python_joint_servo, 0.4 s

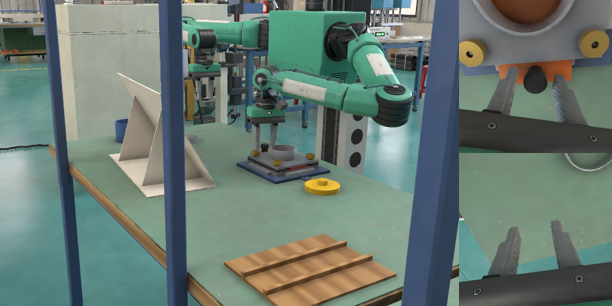R joints 93 43 -93 126 -89 87 1, 443 -140 922, 0 1 -100, 99 -12 0, 35. L joints 51 58 -59 125 72 -98 -45, 456 268 834, 0 -1 -100, 97 -26 0, 40. Torso joints 569. Base. Camera 1369 1545 1262, -50 -82 -28, -85 52 1
right.servo_j([1.628, 0.745, -1.626, 2.204, -1.554, 1.526, 0.010])
right.gripper.move(0.035)
left.servo_j([0.891, 1.005, -1.023, 2.181, 1.260, -1.716, -0.777])
left.gripper.move(0.040)
torso.move(0.569)
base.move(0.000, 0.000, 0.000)

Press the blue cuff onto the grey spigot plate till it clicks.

right.servo_j([1.624, 0.745, -1.627, 2.182, -1.555, 1.526, -0.003])
left.servo_j([0.900, 1.004, -1.019, 2.182, 1.273, -1.727, -0.776])
